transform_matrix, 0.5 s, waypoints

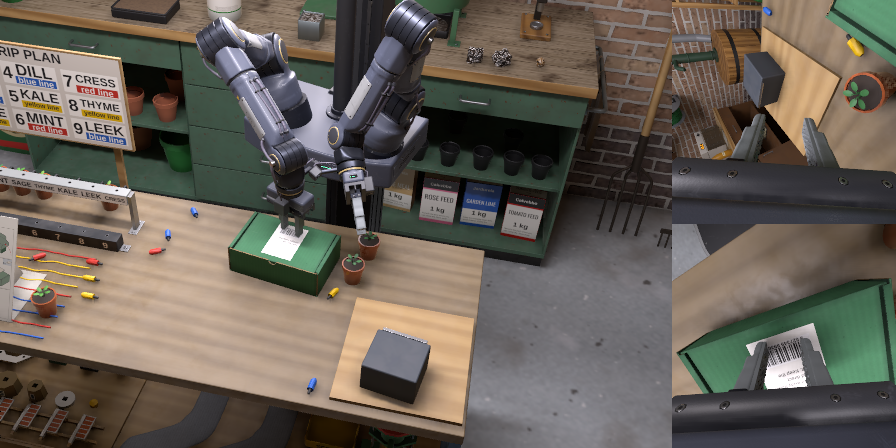R 428 97 910, -6 0 -100, 15 99 -1, 35. L 436 286 997, 64 52 -57, -55 -21 -81, 40. Base. Camera 1687 819 2160, -69 -33 -65, -46 89 4
right matrix: -0.987 0.148 -0.063 0.428 0.148 0.989 0.000 0.097 0.062 -0.010 -0.998 0.910; gripper: 0.035
left matrix: 0.541 -0.549 0.637 0.436 -0.827 -0.211 0.521 0.286 -0.152 -0.809 -0.568 0.997; gripper: 0.040
base: 0.000 0.000 0.000

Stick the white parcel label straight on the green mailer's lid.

right matrix: -0.986 0.148 -0.073 0.465 0.144 0.988 0.059 0.043 0.081 0.048 -0.996 0.975; gripper: 0.070
left matrix: 0.542 -0.549 0.637 0.437 -0.827 -0.211 0.521 0.286 -0.152 -0.809 -0.568 0.997
